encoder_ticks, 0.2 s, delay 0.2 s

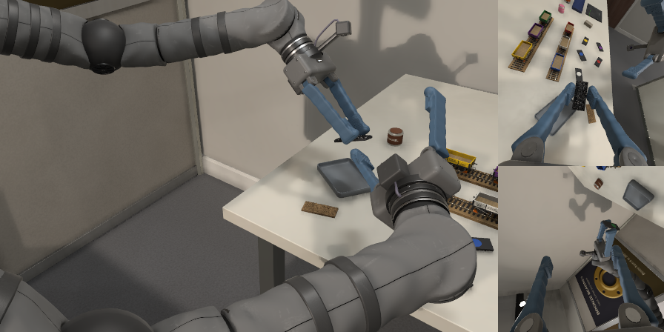R joints 48 16 -26 51 141 -70 62, 748 -59 206, 37 93 6, -60 29 -75, 124. L joints 59 19 -40 53 106 -77 -16, 759 84 127, 32 -72 -62, -79 -56 24, 26. Camera 387 -596 551, 21 81 -54, 96 -28 -4
2597,2225,1755,2623,3651,1251,2755,124,2721,2262,1593,2650,3251,1172,1869,26

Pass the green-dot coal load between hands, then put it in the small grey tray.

2598,2225,1755,2626,3651,1252,2757,124,2766,2232,1493,2593,3108,1148,1904,24
